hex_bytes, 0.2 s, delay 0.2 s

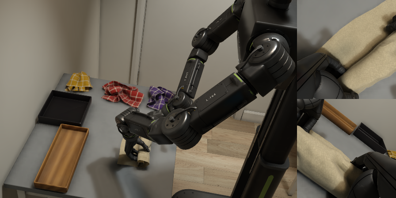R 119 1090 1120, -12 99 -11, -98 -10 14, 75, tips 13 -4 105, 17 83 106, 3 83 106, -11 84 102, -23 80 90. L 95 1076 991, 77 64 1, 63 -77 -8, 23, tips 13 -22 105, 17 -58 105, 4 -56 104, -10 -52 102, -23 -53 92. Base. Camera 1111, 7 63 77, 99 -11 0

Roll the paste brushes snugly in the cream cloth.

800800800800800800133800800800800800800800800800800800800800800800800800800800800800E69800800800800800800800800800800800800800800800800800800
